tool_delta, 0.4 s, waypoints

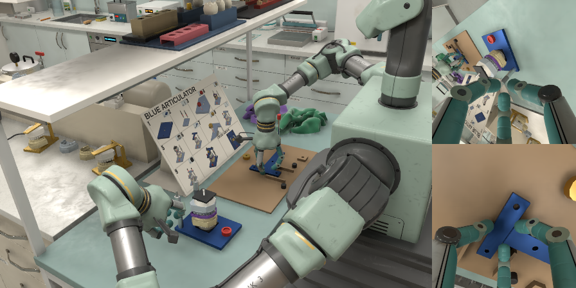R 129 740 1161, 0 100 0, 51 0 86, 34, tips 0 -25 147, 21 13 146, -22 13 146. L -138 578 716, 27 75 61, -31 67 -68, 12, tips 0 14 147, 12 -7 146, -12 -7 147. Base. Camera 763, -3 48 88, 100 6 0

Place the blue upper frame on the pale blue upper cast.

R504489474500500506477t500516493i482489491m518490491 L500500500500500500501t500501500i500500500m500500500 B500500500
